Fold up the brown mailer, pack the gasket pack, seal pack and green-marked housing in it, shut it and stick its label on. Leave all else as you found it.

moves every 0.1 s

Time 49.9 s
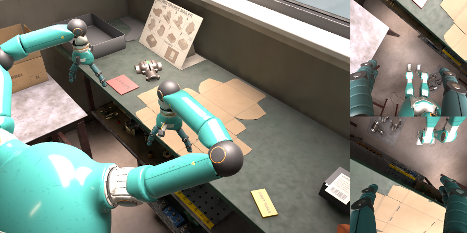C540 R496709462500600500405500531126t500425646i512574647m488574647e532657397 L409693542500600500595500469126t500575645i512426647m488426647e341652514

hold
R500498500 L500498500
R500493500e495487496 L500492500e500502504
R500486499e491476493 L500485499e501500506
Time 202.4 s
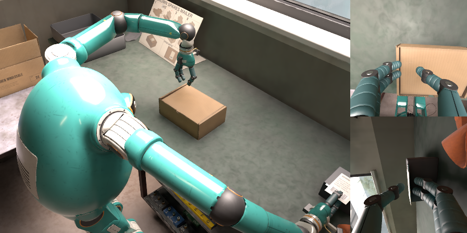C540 R632727413576509564493600495016t500483645i512518648m488515647e531674372 L513709563500600500568500426030t500524645i512477647m488477647e440647582

Ri500495499
Ri500498499
Rt500511499i500488497m500489498
hold
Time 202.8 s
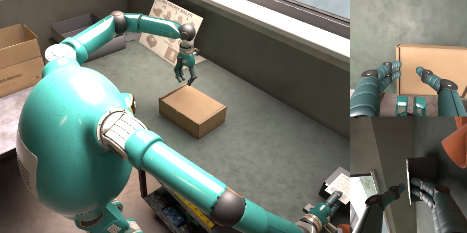C540 R632727413576509564493600495005t500488645i512511646m488510646e531674372 L513709563500600500568500426030t500524645i512477647m488477647e440647582

Rm500491498
hold
Rt500505498i500497499m500496498
Rt500507497i500496499m500493497
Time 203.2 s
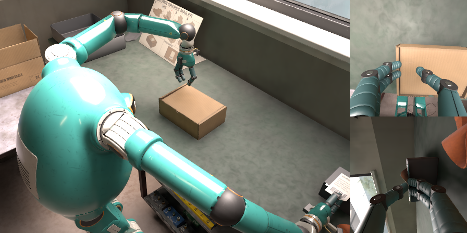C540 R633726413576509564493600495000t500493645i512505645m488507645e531674372 L513709563500600500568500426030t500524645i512477647m488477647e440647582

Rt500509495i500495498m500491495
Rt500510494i500494497m500489494
Rt500511494m500488494
Ri500493496m500488494
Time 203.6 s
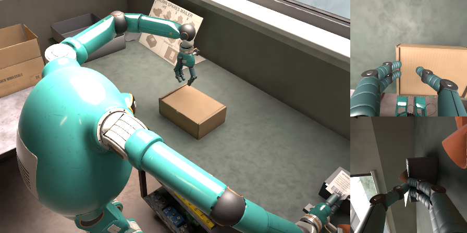C540 R633726413576508564493600495000t500494644i512506645m488504644e531674372 L513709563500600500568500426030t500524645i512477647m488477647e440647582

hold
hold
hold
hold
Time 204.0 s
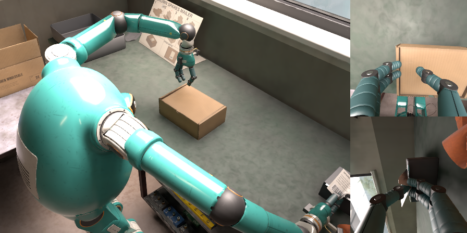C540 R633726413576508564493600495000t500494644i512505644m488503643e531674372 L513709563500600500568500426030t500524645i512477647m488477647e440647582

hold
R499501500
hold
hold
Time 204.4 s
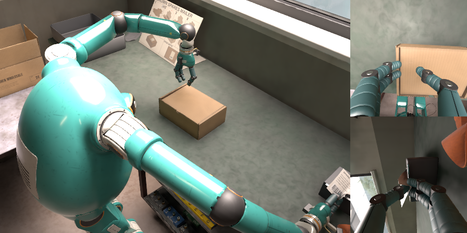C540 R632726413576508564493600495000t500494644i512505644m488502643e531674371 L513709563500600500568500426030t500524645i512477647m488477647e440647582

hold
R499496499
R498489498499500501500
R497481498496500505500
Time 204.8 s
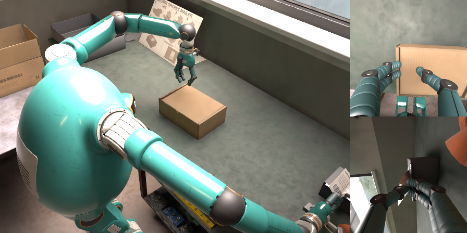C540 R632725413576509564493600494000t500495643i512504644m488502643e530671370 L513709563500600500568500426030t500524645i512477647m488477647e441647582

R497475498492500509500
R497473499490499511500
R497475499491499511500
R498484499495500507500
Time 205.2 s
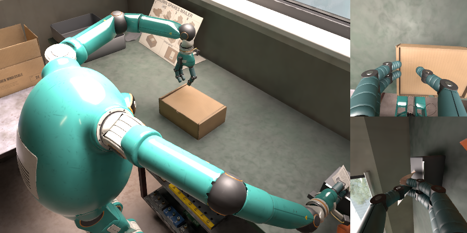C540 R631713412574529561477596481000t500495643i512504644m488502643e528654366 L513709563500600500568500426030t500524645i512477647m488477647e440647582

hold
hold
hold
hold
hold
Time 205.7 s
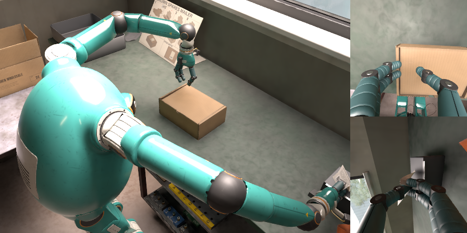C540 R630713412573530561476595481000t500495643i512504644m488502643e528652366 L513709563500600500568500426030t500524645i512477647m488477647e440647582

R500499500
hold
hold
hold
R501493502496499504500
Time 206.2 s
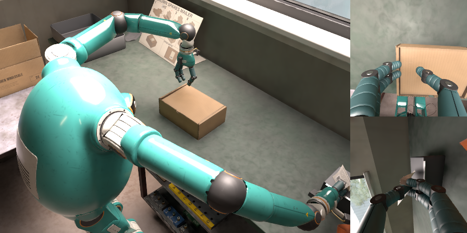C540 R630713412573530561476595481000t500495643i512504644m488502643e528652366 L513709563500600500568500426030t500524645i512477647m488477647e440647582

R502486503493499508500
R502482503492500509500
R501483503492500509500
R501483502493499509500
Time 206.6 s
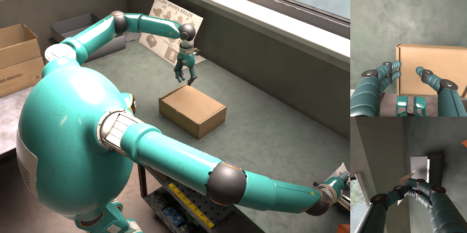C540 R631707413569543558467590472000t500495643i512504644m488502643e527644367 L513709563500600500568500426030t500524645i512477647m488477647e440647582

R502484501493500509500
R502485501493500509500
R502485502493500508500
R502487502493500508500
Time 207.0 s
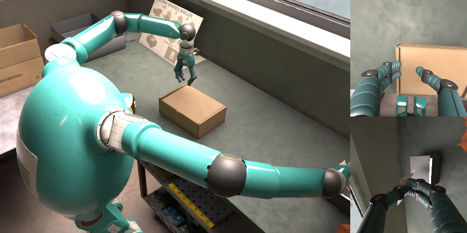C540 R632699414562558552455581462000t500495643i512504644m488502643e527639368 L513709563500600500568500426030t500524645i512477647m488477647e440647582

R502491500495501506500
hold
R500500499499500501500
hold
